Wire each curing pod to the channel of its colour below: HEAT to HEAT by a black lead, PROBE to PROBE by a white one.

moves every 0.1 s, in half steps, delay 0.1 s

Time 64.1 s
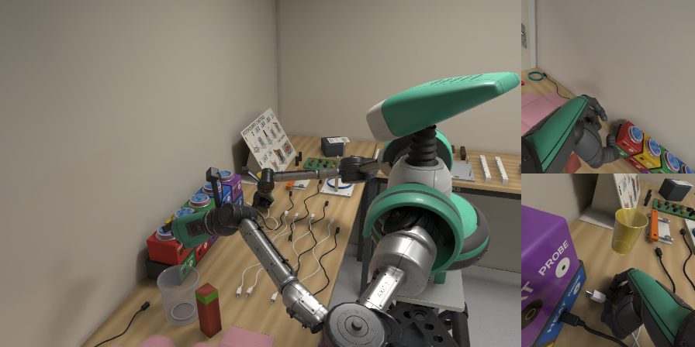C525 R485721624455589492538526589000t518539606i521554607m506545562r490542556l478542551e580657583 L450632465477546586592483534015t518474607i517432607m506457574r490460567l479461560e533628366

R490498502494504490500
hold
hold
hold
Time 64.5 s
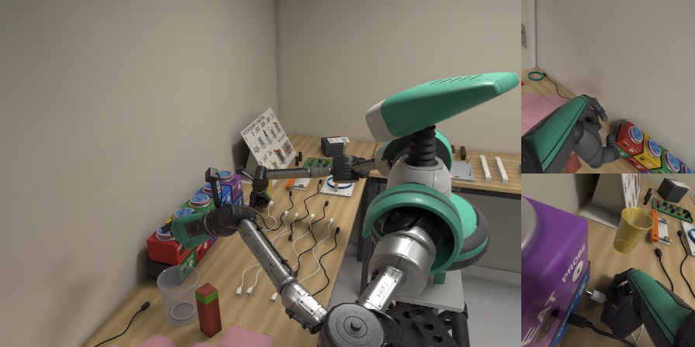C525 R484721624460591490541527587000t518539606i521554607m506545562r490542556l478542551e572654579 L450632465477546586592483534015t518474607i517432607m506457574r490460567l479461560e533628366

hold
hold
hold
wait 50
R497498501
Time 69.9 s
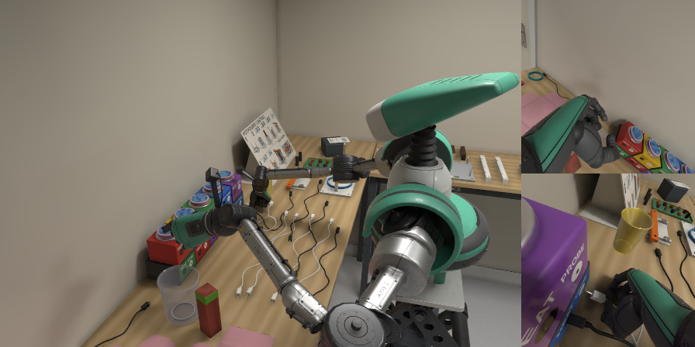C525 R484721624460591490541527587000t517539606i521554607m506545562r490542556l478542551e572654579 L450632465477546586593483534015t518474607i517432607m506457574r490460567l479461560e533628366

R494498504
R491498504
R489498503
R492498503
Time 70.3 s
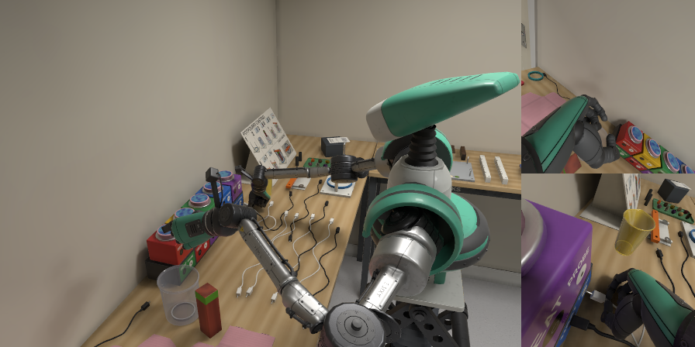C525 R482721625460591490541527587000t517539606i521554607m506545562r490542556l478542551e570654578 L450632465477546586592483534015t518474607i517432607m506457574r490460567l479461560e533628366

hold
R497492501
R498488499
R498484499
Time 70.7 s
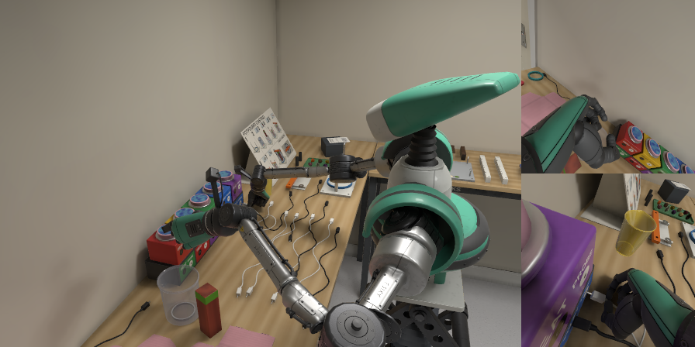C525 R482720625461591490541527587000t517539606i521554607m506545562r490542556l478542551e568653577 L450632465477546586593483534015t518474607i517432607m506457574r490460567l479461560e533628366

R496484500
R496482500
R494482499
R493488501t503513493i501487493
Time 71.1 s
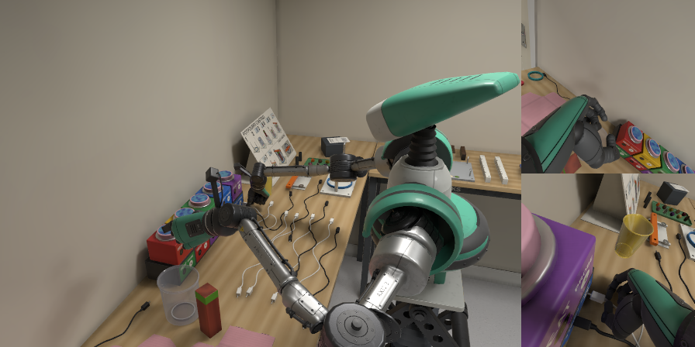C525 R482718625461591490541527587000t517539606i521555608m506545562r490542556l478542551e569652578 L450632465477546586593483534015t518474607i517432607m506457574r490460567l479461560e533628366

hold
hold
hold
hold
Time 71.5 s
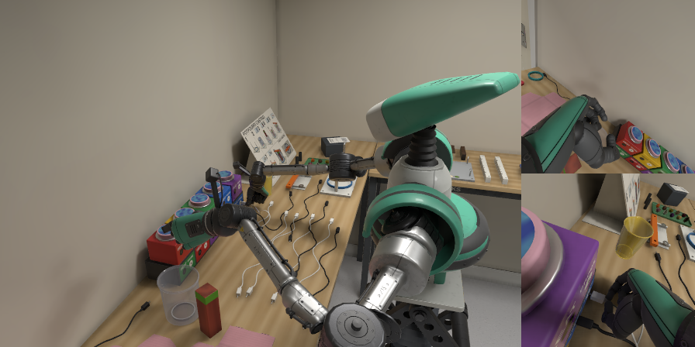C525 R481717625460591490541527587000t516539606i519554609m506545562r490542556l478542551e568652578 L450632465477546586593483534015t518474607i517432607m506457574r490460567l479461560e533628366

hold
hold
hold
hold
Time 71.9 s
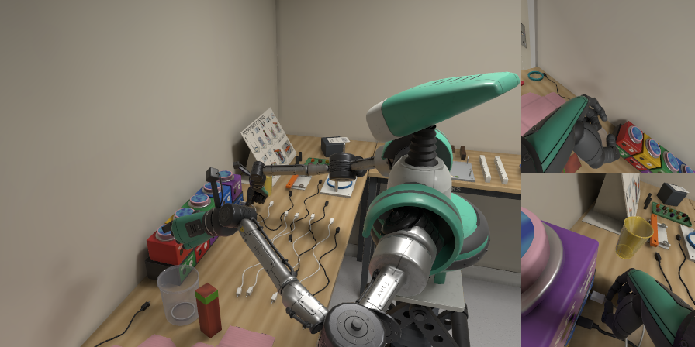C525 R481717625460591490541527587000t516539606i519554609m506545562r490542556l478542551e568652578 L450632465477546586593483534015t518474607i517432607m506457574r490460567l479461560e533628366

hold
hold
hold
hold
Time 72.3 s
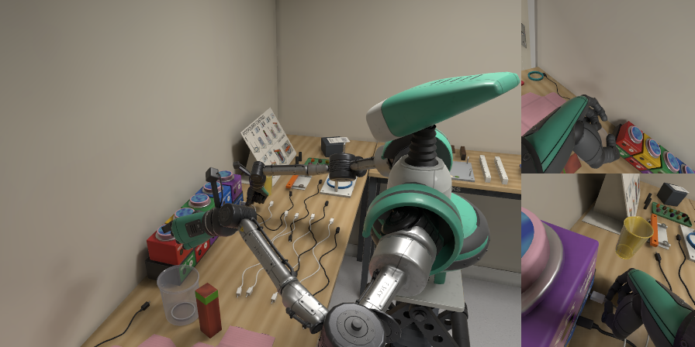C525 R481717625460591490541527587000t516539606i519554609m506545562r490542556l478542551e568652578 L450632465477546586593483534015t518474607i517432607m506457574r490460567l479461560e533628366

hold
hold
hold
hold
R494498504
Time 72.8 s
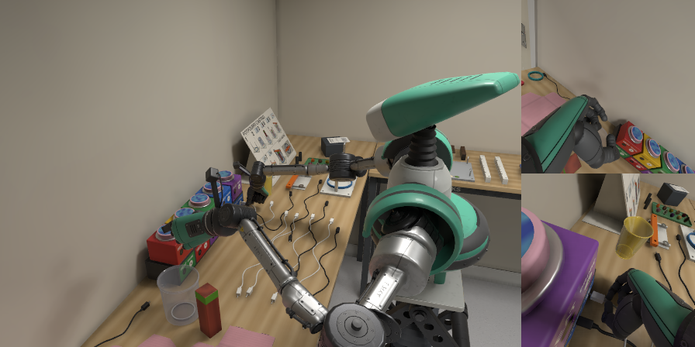C525 R481717625460591490541527587000t516539606i519554609m506545562r490542556l478542551e568652578 L450632465477546586593483534015t518474607i517432607m506457574r490460567l479461560e533628366

R488496505
R485496503
R483496503
R480498503
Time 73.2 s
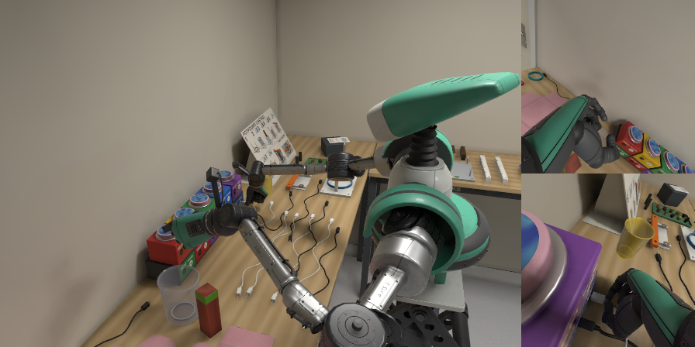C525 R480717626461591490542527587000t515539606i519555609m506545562r490542556l478542551e566650576 L450632465477546586593483534015t518474607i517432607m506457574r490460567l479461560e533628366

R480498503
R483496503
R486496502502498501500t505514492i503486491
hold
